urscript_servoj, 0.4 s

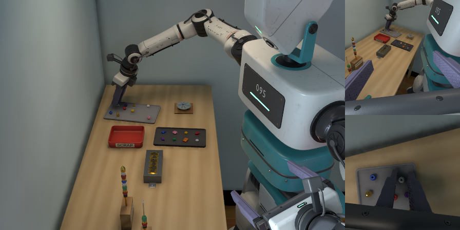R joints 54 90 -79 78 -101 48 41, 401 -702 853, 27 -27 -92, -70 -71 0, 22. L joints 6 53 35 116 -40 104 -27, 279 258 1180, -6 -95 -32, -96 -4 29, 128. Torso joints 397. Base. Camera 677 799 1780, -28 -79 -55, -94 34 -1
servoj([0.9461, 1.5715, -1.3783, 1.3654, -1.7567, 0.8301, 0.7087]) # right
rq_move(212) # right
servoj([0.0966, 0.9309, 0.6037, 2.0163, -0.6941, 1.8083, -0.4627]) # left
rq_move(0) # left
set_torso([0.397])
set_base([0.000, 0.000, 0.0000])

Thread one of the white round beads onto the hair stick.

servoj([0.9300, 1.5565, -1.3884, 1.3493, -1.7574, 0.8045, 0.7142]) # right
rq_move(237) # right
set_base([0.000, 0.000, -0.0002])
